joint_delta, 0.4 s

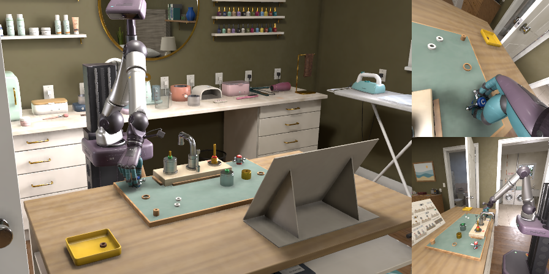R joints -40 24 -44 119 -18 17 63, 500 -38 33, 1 8 -100, 72 -69 -5, 17, tips 15 24 125, 23 57 126, 6 56 125, -10 42 56, -22 42 51. Torso joints 574. Base. Camera 2002 -533 674, -85 45 -28, 47 89 1

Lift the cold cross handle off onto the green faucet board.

R501502502500501500500533t500487499i501523499m501523500r500499504l500499504
